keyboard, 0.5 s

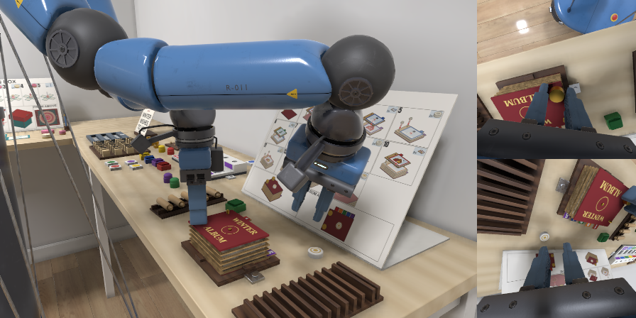R 102 203 484, -8 86 50, -86 -32 40, 24. L -75 249 567, 0 100 1, -10 -1 99, 29. Base. Camera 317, 0 26 97, 100 2 0

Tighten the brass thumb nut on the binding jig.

L> r1 q60
